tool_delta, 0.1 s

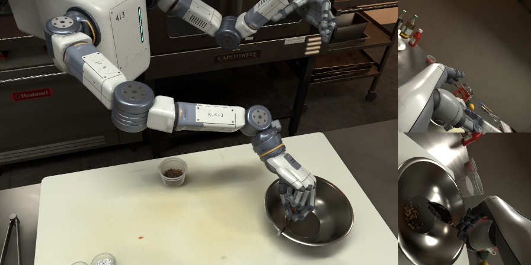R 214 688 474, -5 87 -49, 88 -20 -44, 0, tips 15 40 124, 23 52 125, 6 52 125, -11 43 56, -22 42 51. L 231 393 784, -58 13 -81, -80 11 59, 96, tips 15 12 123, 21 -106 124, 4 -106 125, -13 -107 122, -28 -104 102. Camera 785, 1 69 73, 100 -1 0

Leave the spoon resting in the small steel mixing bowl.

R503511507506503489500t500517493i499492497m500493496r500500500l501500501 L500500500
